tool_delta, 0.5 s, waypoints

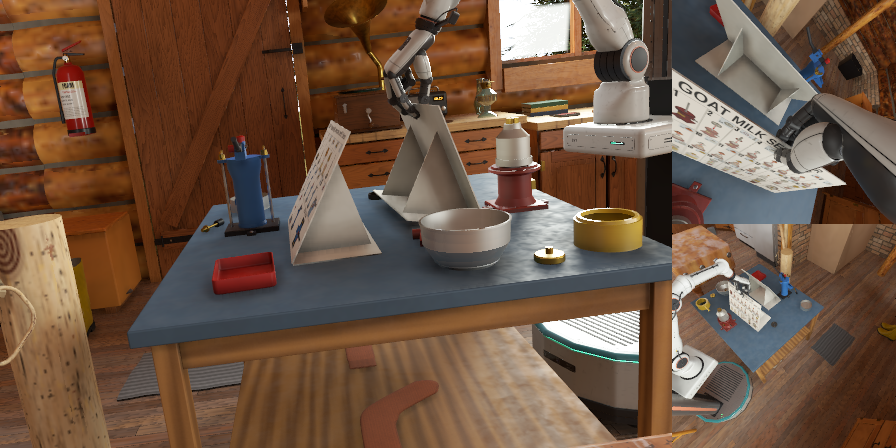R 199 94 1540, 20 96 18, -98 21 -4, 0, tips 21 57 176, 33 74 178, 8 77 177, -15 60 80, -31 59 72. Base. Camera 1097, -3 23 97, 99 11 0

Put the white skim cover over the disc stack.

R504541509500500500500t504520492i497490496m500493496r500500500l501500500 B499500500
